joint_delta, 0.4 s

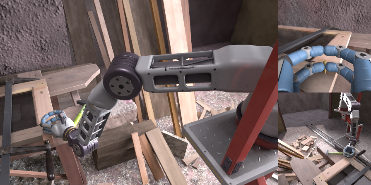R joints -56 96 66 32 -69 80, 754 582 69, 89 44 -9, 44 -90 0, 0, tips 18 -8 130, 18 5 130, -18 9 131, -18 -8 131. Torso joints 532. Base. Camera -66 549 819, 70 -34 -63, -41 -91 5

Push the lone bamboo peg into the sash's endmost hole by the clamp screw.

R500500500500499500500t500499499i500501499m500498498r500501498 B500500500
